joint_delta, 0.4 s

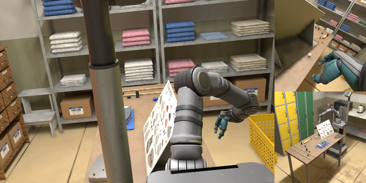R joints 11 39 -41 97 -103 -64 97, 479 -211 120, -1 34 -94, 100 3 0, 19, tips 12 17 104, 13 62 105, 6 37 62. Torso joints 576. Base. Camera -514 104 728, 93 0 -36, -3 -100 -9

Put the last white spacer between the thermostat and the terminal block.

R434590556404561606590501t500500500i500500500m500500500 B500500500
